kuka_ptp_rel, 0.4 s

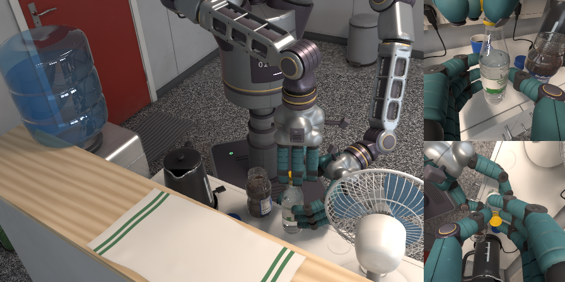R joints 15 72 50 61 110 -78 -123, 870 -93 1029, 0 0 -100, 93 -36 0, 13, tips 0 -19 230, 37 -1 229, 0 22 234, -37 16 235. L joints 15 84 6 69 78 50 -65, 863 -106 892, 35 -90 -26, -93 -36 0, 52, tips 0 42 231, 37 -37 234, 0 -38 233, -37 -39 233. Torso joints 234. Camera 1779 -383 1870, -80 5 -60, 15 98 -11

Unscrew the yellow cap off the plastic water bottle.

R: PTP_REL {A1 1.36, A2 -0.24, A3 2.09, A4 2.48, A5 -2.08, A6 -0.59, A7 -25.84}
R: GRIP(0.0)
R: SET_thumb({thumb_x 0.0, thumb_y -1.1, thumb_z 0.9})
R: SET_middle({middle_x 0.0, middle_y -0.7, middle_z -1.0})
R: SET_ring({ring_x 0.0, ring_y -1.0, ring_z -1.0})
L: PTP_REL {A1 -0.01, A2 0.03, A3 -0.01, A4 -0.07, A5 -0.03, A6 0.02, A7 0.07}
L: GRIP(37.3)
